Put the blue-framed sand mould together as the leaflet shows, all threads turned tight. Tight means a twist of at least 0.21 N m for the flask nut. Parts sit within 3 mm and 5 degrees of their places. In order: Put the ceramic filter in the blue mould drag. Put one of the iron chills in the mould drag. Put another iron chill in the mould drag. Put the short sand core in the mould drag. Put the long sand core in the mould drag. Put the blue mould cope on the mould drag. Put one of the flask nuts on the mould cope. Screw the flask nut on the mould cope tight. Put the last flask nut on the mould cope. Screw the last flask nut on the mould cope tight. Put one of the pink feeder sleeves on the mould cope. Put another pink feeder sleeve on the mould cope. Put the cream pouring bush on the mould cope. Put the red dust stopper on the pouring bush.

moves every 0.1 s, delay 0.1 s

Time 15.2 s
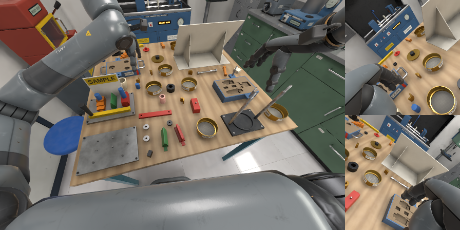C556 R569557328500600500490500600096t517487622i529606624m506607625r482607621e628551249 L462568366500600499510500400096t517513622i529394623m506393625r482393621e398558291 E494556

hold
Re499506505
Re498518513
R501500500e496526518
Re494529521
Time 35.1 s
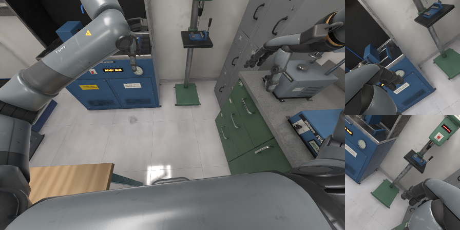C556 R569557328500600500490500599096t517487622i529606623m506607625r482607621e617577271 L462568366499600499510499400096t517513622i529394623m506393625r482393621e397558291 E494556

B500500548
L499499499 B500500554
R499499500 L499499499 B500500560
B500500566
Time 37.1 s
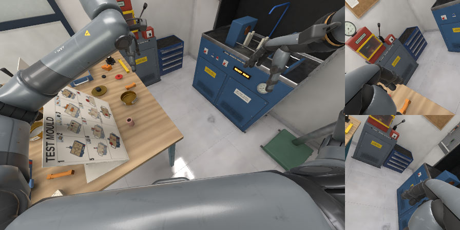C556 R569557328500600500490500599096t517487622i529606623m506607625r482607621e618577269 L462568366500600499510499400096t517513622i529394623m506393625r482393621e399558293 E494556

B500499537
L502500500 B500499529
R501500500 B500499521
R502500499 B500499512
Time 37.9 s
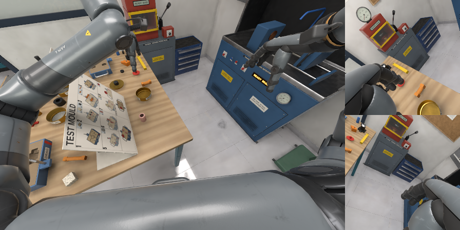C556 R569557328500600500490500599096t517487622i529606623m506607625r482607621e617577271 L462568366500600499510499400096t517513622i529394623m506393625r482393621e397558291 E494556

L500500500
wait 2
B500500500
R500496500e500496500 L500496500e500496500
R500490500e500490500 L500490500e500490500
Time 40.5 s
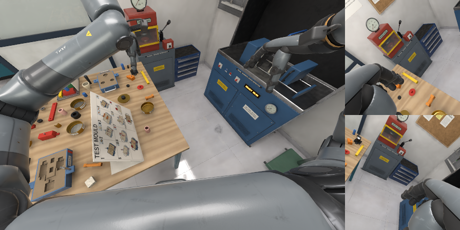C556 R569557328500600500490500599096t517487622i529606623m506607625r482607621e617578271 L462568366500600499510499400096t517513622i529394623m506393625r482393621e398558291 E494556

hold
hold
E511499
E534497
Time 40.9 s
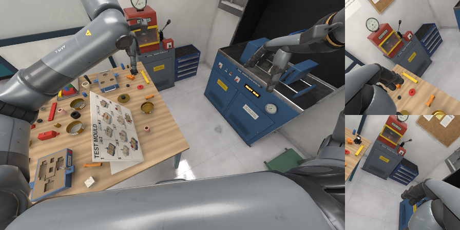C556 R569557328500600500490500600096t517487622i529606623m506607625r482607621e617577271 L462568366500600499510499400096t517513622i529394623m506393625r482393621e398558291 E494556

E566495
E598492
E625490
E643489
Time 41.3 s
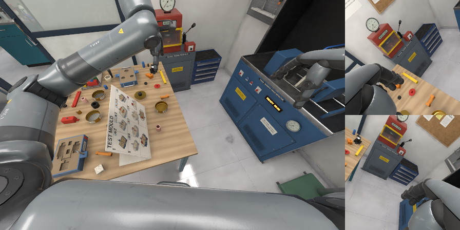C555 R594558303500600500520500598096t517487622i529606623m506607625r482607621e623578235 L503568371499600500480499402096t517513622i529394623m506393625r482393621e419558318 E511555

E652488
E650488
E638489
E616491
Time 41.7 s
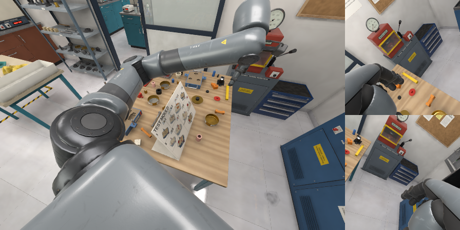C552 R618559232500600500575500567096t517487622i529606623m506607625r482607621e600579160 L585569341499600500425499434096t517513622i529394623m506393625r482393621e487559349 E548552

E586493
E551496
hold
hold
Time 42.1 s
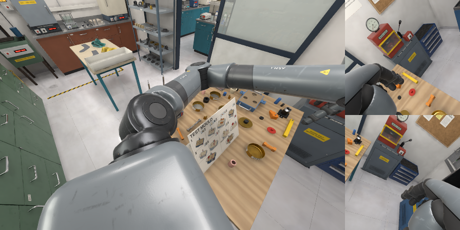C550 R610559190500600500593500536096t517487622i529606623m506607625r482607621e568579129 L618570304499600500407499464096t517513622i529394623m506393625r482393621e529559346 E569550

hold
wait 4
Lr500502500
Lr502520501
Lr504551488
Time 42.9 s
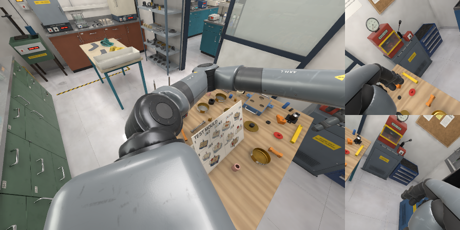C550 R609559188500600500594500534096t517487622i529606623m506607625r482607621e566579128 L620570301499600500406499466096t517513622i529394623m506393625r482395621e531559345 E570550

Lr505562459
Lr503543450
hold
Lr500502485
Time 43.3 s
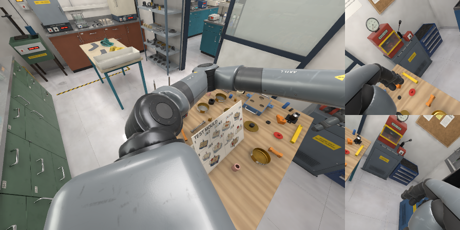C550 R609559188500600500594500534096t517487622i529606623m506607625r482607621e566579128 L620570301499600500406499466096t517513622i529394623m506393625r487460578e531559345 E570550

Lr500501494
L499501502500501500500t500497501i500502501m500503500r500499495
L493504507500506500500t500492502i499508501m500508500
L485509515500512500500t500488502i499511501m500512500
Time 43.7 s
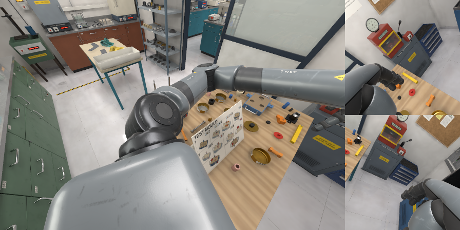C550 R609559188500600500594500534096t517487622i529606623m506607625r482607621e566579128 L619570302499600500405499468096t517512622i529395624m506395625r487460567e529560347 E570550

L475514525500518500500t500490501i499511500m500512500
L467518532500524500500t500489500i499511500m500512500
L464521536500527500500t500491499i499512500m500512500
L463522537500529500500t500490500i500505500m500505500
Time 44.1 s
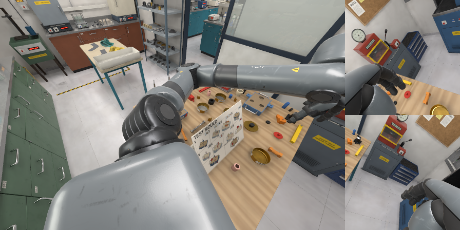C550 R609559188500600500594500534096t517487622i529606623m506607625r482607621e566579128 L608577313500600501400500497070t517497624i527411625m506410625r487460567e507563356 E570550

L463522535500529501500t500496500i500505500m500505500
L463521533500529501500t500498500i500501500m500502500
L461521531500529500500t500489499i500506500m500506499r500500498
L458522529500529500500t499500500i500501500m500501500r500500501
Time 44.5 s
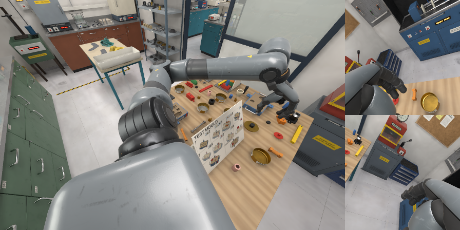C550 R609559188500600500594500534096t517487622i529606623m506607625r482607621e566579128 L592586329500600500408500540058t517491624i527417625m506416625r487460566e483561358 E570550

L456522526501529501500t500491500i500505500m500505500r500500499
L454522524501529501500t500504500i500498500m500499500r500500501e474509494
L452522520500528502500
L450522516500528502500m500497500
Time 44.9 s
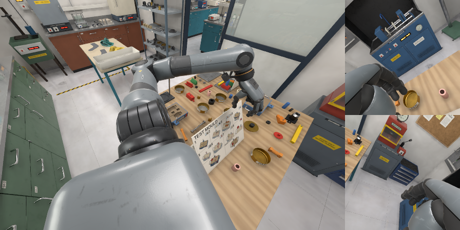C550 R609559188500600500594500534096t517487622i529606623m506607625r482607621e566579128 L575594338501600501430500571048t517485624i527420625m506420624r487460566e473563356 E570550

L449521512500528502500t500502500i500499500
R500500500 L448520509500527502500
L447520506500526502500
L446520503500525502500
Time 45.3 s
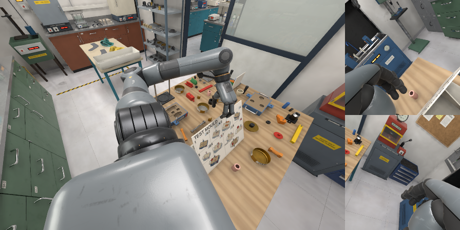C550 R609559188500600500594500534096t517487622i529606623m506607625r482607621e566579128 L550604344501600501468500595056t517489624i527417625m506417624r487460567e459569351 E570550

L446519501500525502500e474503487
L446519500500524502500e471488488
L447520500500524502500e470477489
L448522499500524502500e473476489
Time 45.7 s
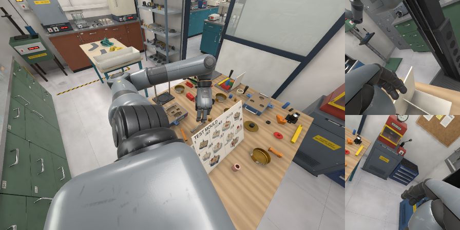C550 R609559188500600500594500534096t517487622i529606623m506607625r482607621e566579128 L527613345501600500504500600056t517489624i527417625m506417624r487460567e446565345 E570550

L451528500500522502500e476482488
L456535500500520501500e481494487
L465543501500516501500e487500490
L474549501500511501500e495504495
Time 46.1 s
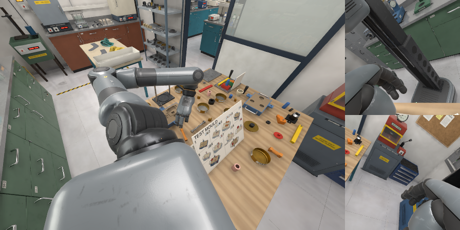C550 R609559188500600500594500534096t517487622i529606623m506607625r482607621e566579128 L507626345501600500535500594056t517489624i527417625m506417624r487460567e438561340 E570550

L485552501501507501500e503507501
L494554501e509511505
L498553501
L499550501
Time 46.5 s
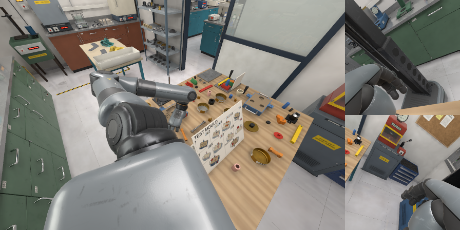C550 R609559188500600500594500534096t517487622i529606623m506607625r482607621e566579128 L502649345500600500543500590056t517489624i527417625m506417624r487460567e441566341 E570550

L500540500
L500528499
L499515499
hold
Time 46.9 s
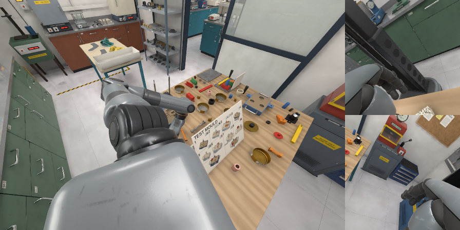C550 R609559188500600500594500534096t517487622i529606623m506607625r482607621e566579128 L502665345500600500543500590056t517489624i527417625m506417624r487460567e444573341 E570550

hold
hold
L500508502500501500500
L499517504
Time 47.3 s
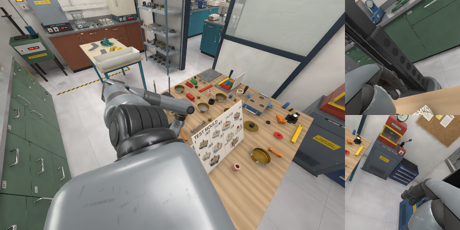C550 R609559188500600500594500534096t517487622i529606623m506607625r482607621e566579128 L501665345500600500543500590056t517489624i527417625m506417624r487460567e444573341 E570550

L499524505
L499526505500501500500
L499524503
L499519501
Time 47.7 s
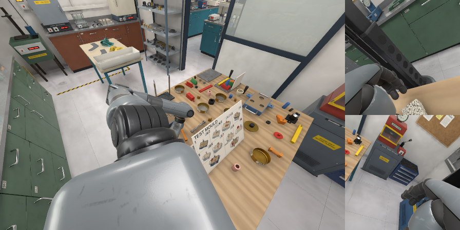C550 R609559188500600500594500534096t517487622i529606623m506607625r482607621e566579128 L501676346500600500545500590056t517489624i527417625m506417624r487460567e448580341 E570550

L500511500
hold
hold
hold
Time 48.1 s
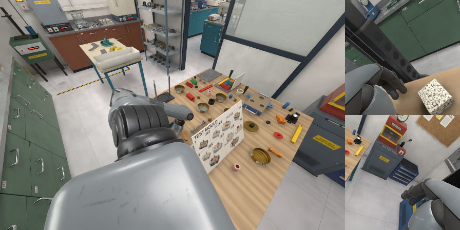C550 R609559188500600500594500534096t517487622i529606623m506607625r482607621e566579128 L501680347500600500545500589056t517489624i527417625m506417624r487460567e449582340 E570550

hold
L500491500
L500482500
L500474499
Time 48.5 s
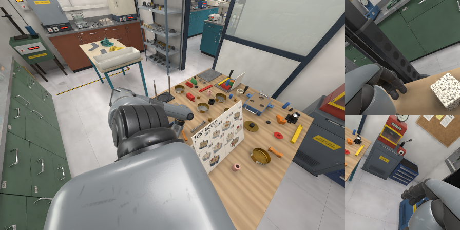C550 R609559188500600500594500534096t517487622i529606623m506607625r482607621e566579128 L501677347500600500545500590056t517489624i527417625m506417624r487460567e448580341 E570550

L500469499
L500471499
L500479500
L500489500
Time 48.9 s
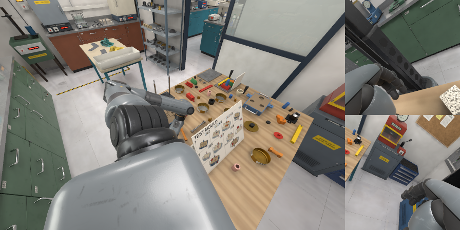C550 R609559188500600500594500534096t517487622i529606623m506607625r482607621e566579128 L501666347500600500545500590056t517489624i527417625m506417624r487460567e445573342 E570550

hold
hold
hold
L498500504500495499500t500499500
